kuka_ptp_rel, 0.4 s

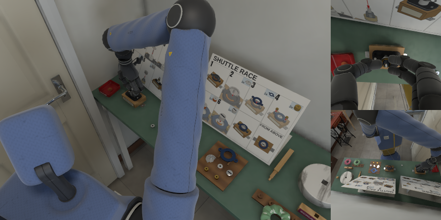R joints 135 -5 -122 99 -46 39 -54, 658 221 60, 0 0 -100, -34 -94 0, 13, tips 0 -20 159, 15 14 160, -15 16 160. Torso joints 456. Base. Camera -47 -351 930, 57 32 -76, 42 -90 -6

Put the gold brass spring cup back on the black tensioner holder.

GRIP(19.5)
SET_thumb({thumb_x 0.0, thumb_y -6.4, thumb_z 0.6})
SET_index({index_x 0.0, index_y 6.1, index_z 1.0})
SET_middle({middle_x 0.0, middle_y 6.6, middle_z 1.0})
